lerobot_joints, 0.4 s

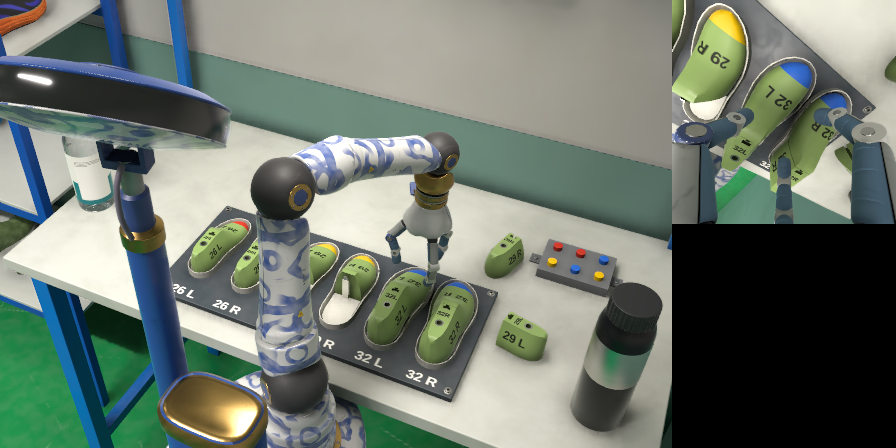R joints -52 15 -78 105 14 76 54, 409 -94 115, -7 2 -100, 11 -99 -3, 77, tips 0 -47 147, 40 23 147, -40 24 147. Torso joints 506. Base. Camera -656 -405 1156, 69 32 -65, 42 -91 1
{"j1.pos": -52.3, "j2.pos": 15.1, "j3.pos": -78.1, "j4.pos": 105.4, "j5.pos": 14.4, "j6.pos": 76.1, "j7.pos": 53.9, "grip.pos": 54, "thumb_x.pos": 0.0, "thumb_y.pos": -46.6, "thumb_z.pos": 146.9, "index_x.pos": 40.1, "index_y.pos": 23.2, "index_z.pos": 146.9, "middle_x.pos": -40.3, "middle_y.pos": 23.5, "middle_z.pos": 146.6, "t1.pos": 505.8, "forward.pos": 0.0, "left.pos": 0.0, "turn_left.pos": 0.0}

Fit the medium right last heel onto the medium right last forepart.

{"j1.pos": -23.2, "j2.pos": 28.5, "j3.pos": -59.7, "j4.pos": 87.1, "j5.pos": 22.4, "j6.pos": 84.8, "j7.pos": 21.7, "grip.pos": 54, "thumb_x.pos": 0.0, "thumb_y.pos": -47.3, "thumb_z.pos": 146.9, "index_x.pos": 40.2, "index_y.pos": 23.4, "index_z.pos": 146.8, "middle_x.pos": -40.6, "middle_y.pos": 23.6, "middle_z.pos": 146.6, "t1.pos": 505.8, "forward.pos": 0.0, "left.pos": -0.1, "turn_left.pos": 0.0}
